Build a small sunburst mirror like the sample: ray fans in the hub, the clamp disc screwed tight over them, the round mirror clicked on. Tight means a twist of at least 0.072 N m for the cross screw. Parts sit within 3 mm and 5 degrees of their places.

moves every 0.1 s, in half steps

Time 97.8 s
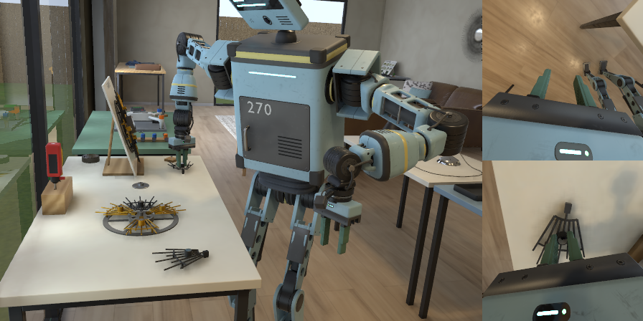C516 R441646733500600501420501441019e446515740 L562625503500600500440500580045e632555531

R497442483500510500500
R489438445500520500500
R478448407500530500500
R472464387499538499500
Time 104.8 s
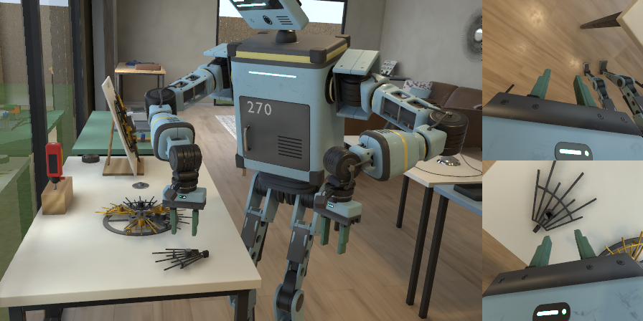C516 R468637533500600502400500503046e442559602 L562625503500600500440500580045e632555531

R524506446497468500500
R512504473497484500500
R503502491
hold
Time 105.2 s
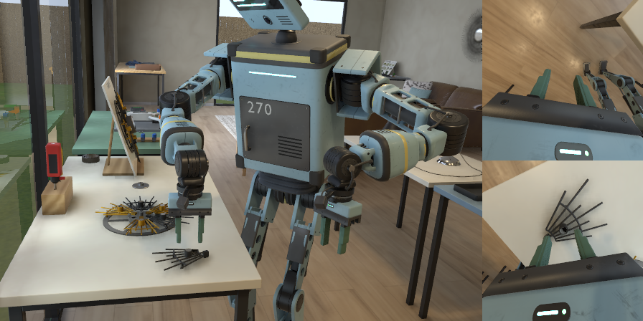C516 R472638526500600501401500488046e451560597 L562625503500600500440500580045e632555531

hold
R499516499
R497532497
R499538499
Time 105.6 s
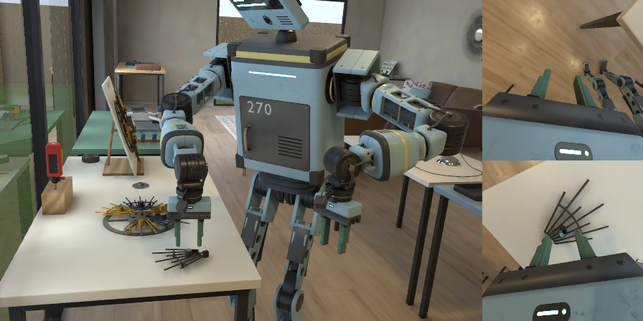C516 R471642526500600501401500488046e453562597 L562625503500600500440500580045e632555531

R499532501
R500524500
R500516500497500500460
R500510500499500499460
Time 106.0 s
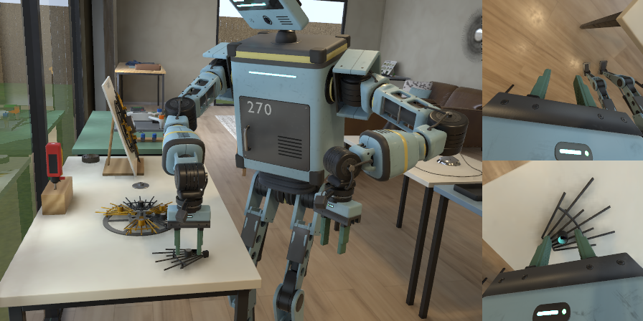C516 R471647526500600500401500488045e456565597 L562625503500600500440500580045e632555531

R497504500500500500460
R503502500500500500470
hold
hold
hold
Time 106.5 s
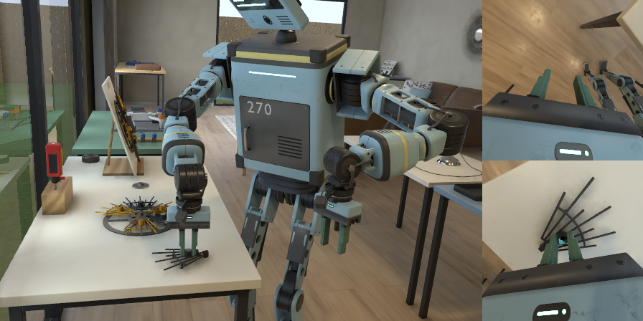C516 R471647526500600500401500488018e456565597 L562625503500600500440500580045e632555531

hold
R497474503500498500500
R490446510
R461434532500496500500
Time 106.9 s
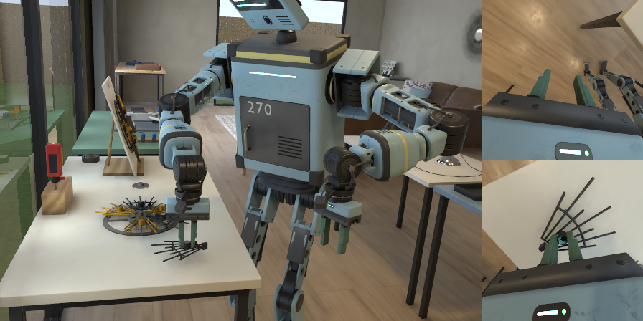C516 R469640527499600499401499487018e451562598 L562625503500600500440500580045e632555531

R435444556501494499500
R415460571501492499500
R408474578500490500500
R408486581500488500500
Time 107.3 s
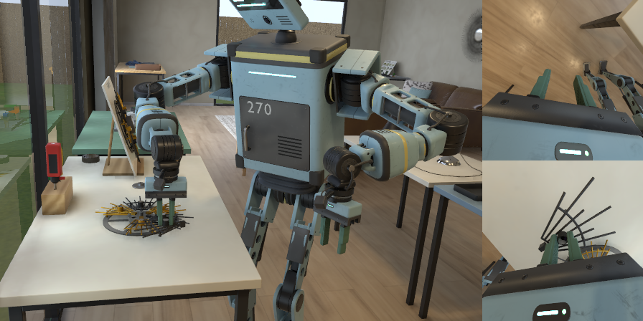C516 R451632543499600499402499480018e429556611 L562625503500600500440500580045e632555531

R408490581501488499500e425478581
R407492580503488500500
R407494580501488501500
R408500581500490500500
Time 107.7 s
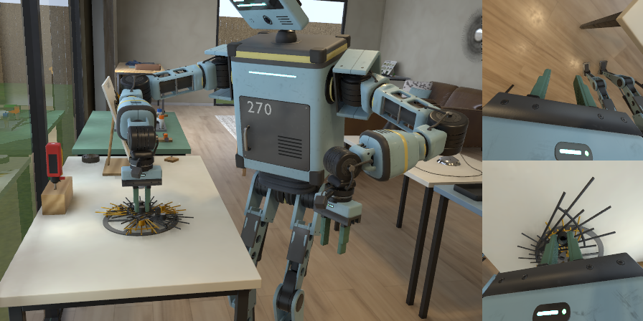C516 R433631558499600500404499473018e414552629 L562625503500600500440500580045e632555531

R408504578500490500500
R414520572500490500500
R425538564500492500500
R453550540
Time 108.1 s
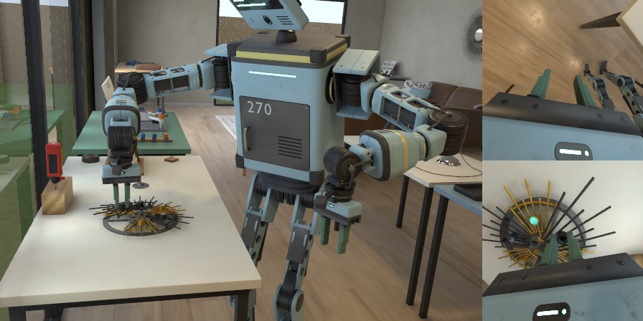C516 R413637575500600500406500466018e407552646 L562625503500600500440500580045e632555531

R479550516
R496532501
R499510499500498500500
hold
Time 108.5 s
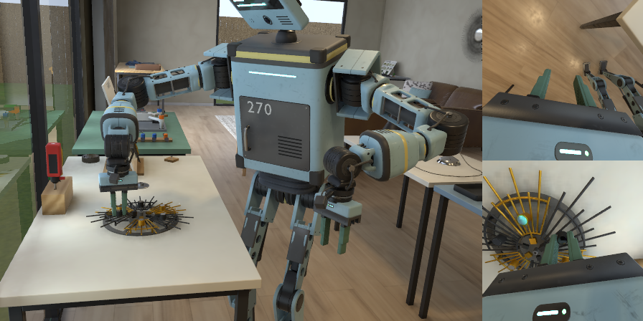C516 R412642576500600500406500465018e408555647 L562625503500600500440500580045e632555531

hold
hold
R501502501
R500504503
R497506503
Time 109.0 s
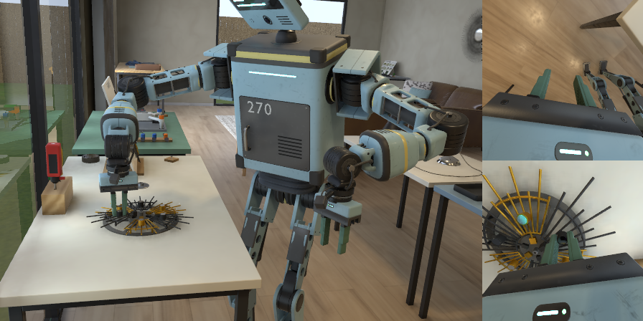C516 R412643576500600500406500465018e408555647 L562625503500600500440500580045e632555531

R499508501
R500510500
R500510500
R500510500
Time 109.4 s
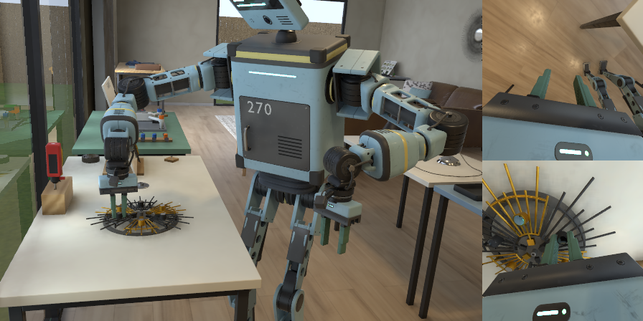C516 R411645577500600500406500465018e408556647 L562625503500600500440500580045e632555531

R500510500
R500508500
R500506500
hold
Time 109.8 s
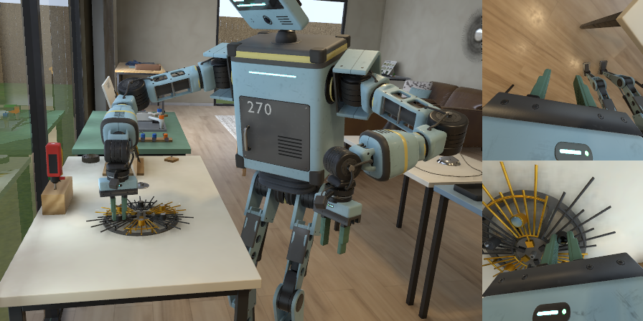C516 R411647577500600500406500465018e408557646 L562625503500600500440500580045e632555531

hold
R500502500500500500527
hold
hold
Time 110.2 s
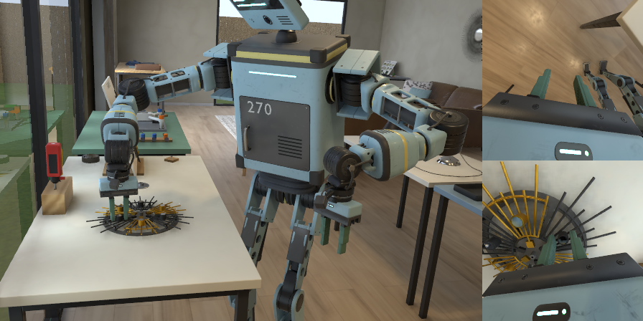C516 R412647577500600500406500465035e408557646 L562625503500600500440500580045e632555531

hold
hold
hold
R499472501e492478506
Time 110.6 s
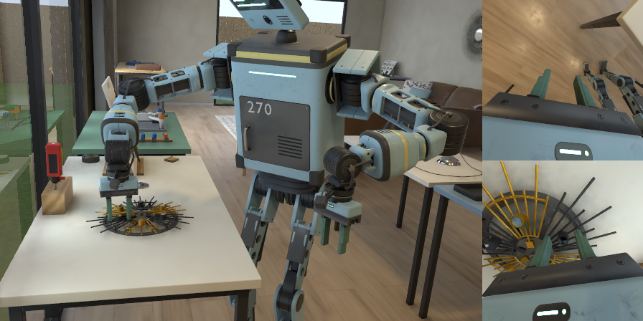C516 R412646577500600500406500465045e408557646 L562625503500600500440500580045e632555531

R497446511
R498438545
R499450585
R498472609
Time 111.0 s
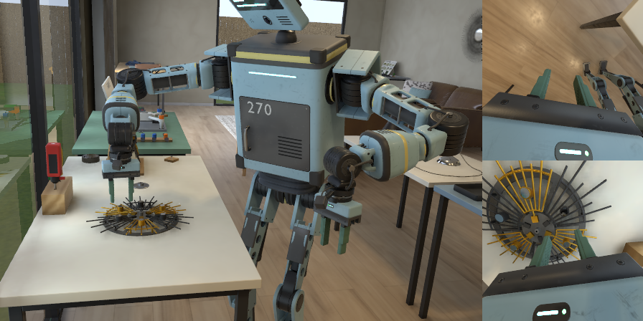C516 R411634589500600500406499465045e404550658 L562625503500600500440500580045e632555531

R497490619500498500500
R497502622
R498508620
R498510620
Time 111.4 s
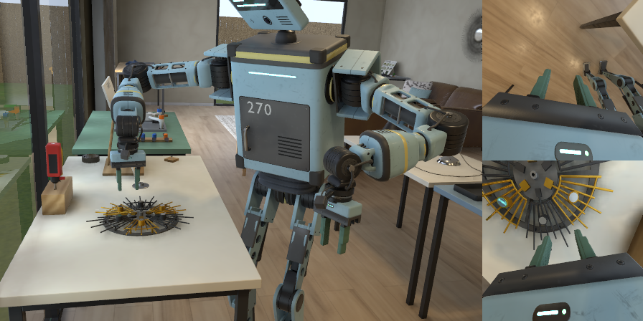C516 R410635616500600499407499464045e404546683 L562625503500600500440500580045e632555531

R497510622501500501500
R495510620
R495512620
R495512620
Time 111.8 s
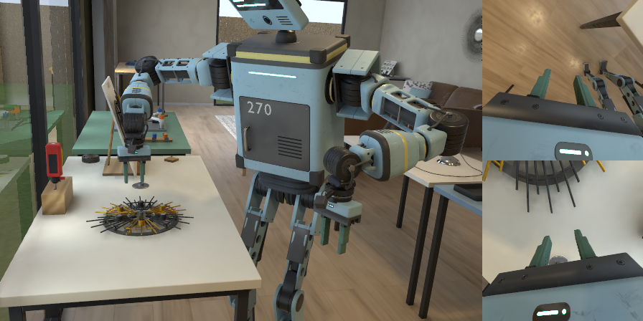C516 R409637642499600500407499464045e411541705 L562625503500600500440500580045e632555531

R497510619
R497508616e554472580
R496508608
R497508586500498500500
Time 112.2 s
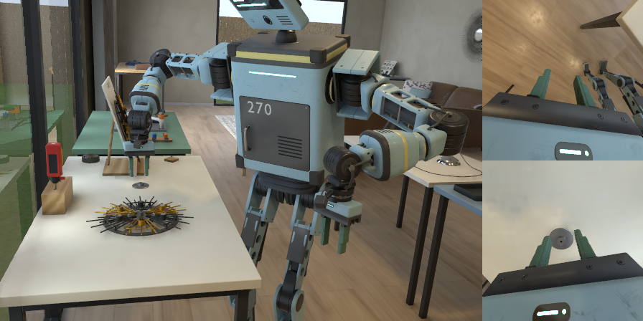C516 R408638667499600500407499463045e422535723 L562625503500600500440500580045e632555531

R498508565
R498504534
hold
hold
hold
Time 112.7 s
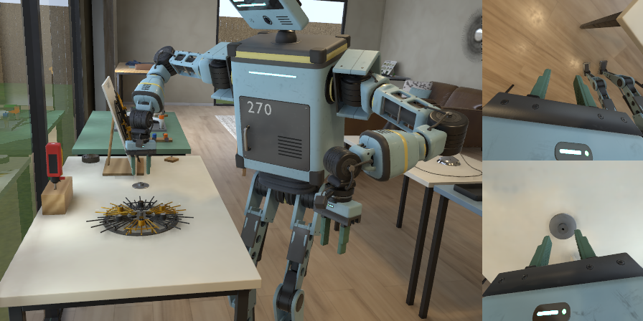C516 R408639673499600500407499463045e426532727 L562625503500600500440500580045e632555531

hold
R500518500
R499538501
R499544501
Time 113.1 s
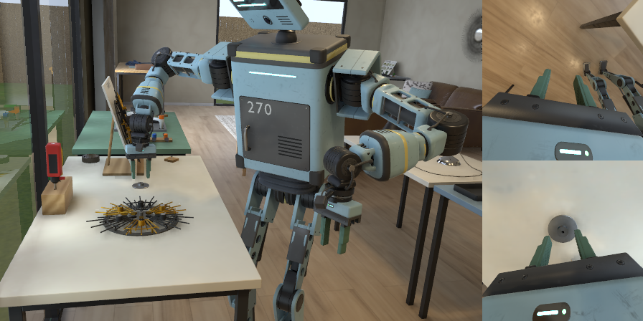C516 R408644673499600500407499463045e424533725 L562625503500600500440500580045e632555531

R500540500
R500530500
R500518500500500500460
R500510500500500500460
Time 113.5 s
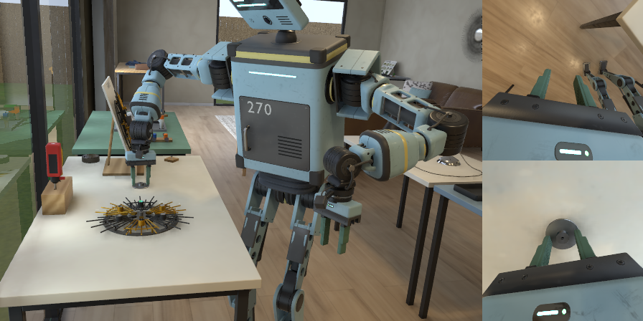C516 R408650673499600500407499463037e420535721 L562625503500600500440500580045e632555531

R500504500500500500460
R500500500500500500470
R500500500
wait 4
R501472496500498500500
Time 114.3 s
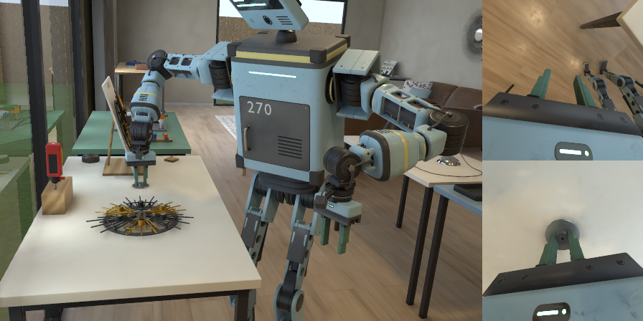C516 R408650673499600500407499463022e420536721 L562625503500600500440500580045e632555531

R503444486500494500500
R508434452500486500500
R511440416500478500500
R512456392500472500500
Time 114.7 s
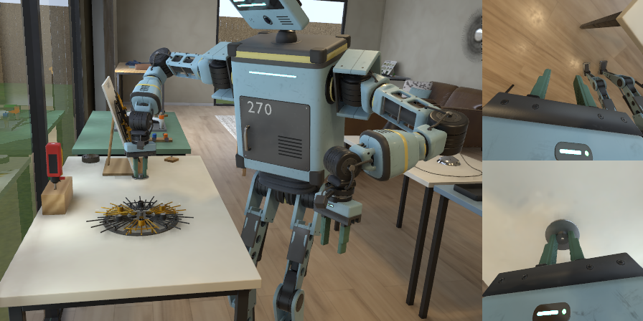C516 R409638663499600500411499454022e421534722 L562625503500600500440500580045e632555531

R513470382500468500500
R515480381500464500500
R516484379500464500500
R515486378500464500500
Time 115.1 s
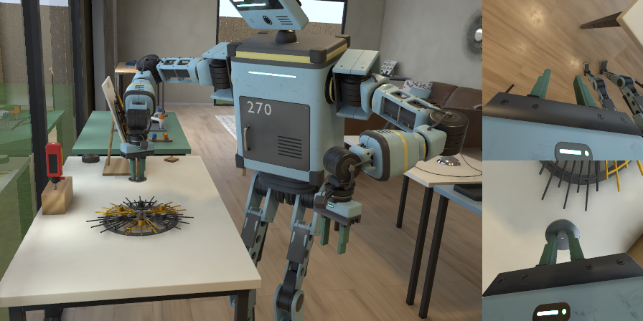C516 R413633637499600500426499433022e411541705 L562625503500600500440500580045e632555531

R513486377500464500500e460522389
R513488380500464500500e467514385
R513494380500466500500
R515508384500470500500
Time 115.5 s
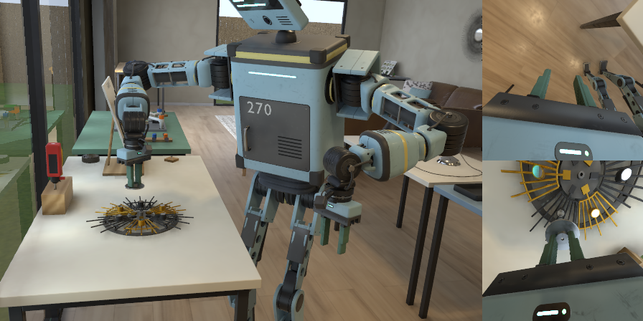C516 R416631610499600501447500415022e403546680 L562625503500600500440500580045e632555531

R514520394499474501500
R509536428499482501500
R504544462499490501500
R501530487
